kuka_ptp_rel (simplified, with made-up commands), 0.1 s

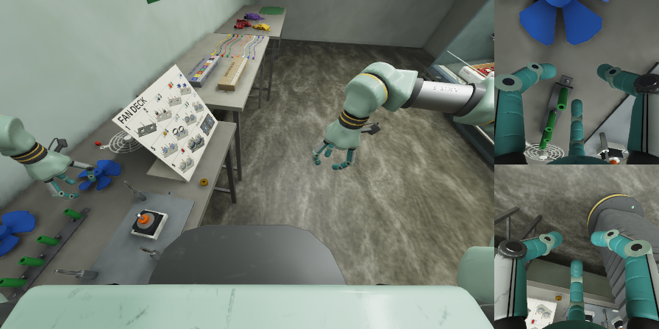R joints 104 53 -104 116 -114 101 50, 443 -257 175, 0 0 -100, -94 35 0, 43, tips 0 -29 146, 26 15 146, -26 15 146. L joints 104 82 -115 88 -116 94 -73, 397 582 94, 0 0 -100, 65 -76 0, 60, tips 0 38 146, 33 -19 146, -33 -19 146. Torso joints 477. Base. Head 0 52. Camera 102 3 586, 62 0 -79, 0 -100 0

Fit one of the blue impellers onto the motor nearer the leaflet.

R: PTP_REL {A1 0.03, A2 0.08, A3 0.02, A4 0.14, A5 -0.02, A6 0.01, A7 0.07}
L: PTP_REL {A1 0.06, A2 0.11, A3 0.02, A4 0.16, A5 -0.09, A6 0.06, A7 0.03}
L: GRIP(59.9)
SET_base({forward 4.6, left 4.3, turn_left -2.25})
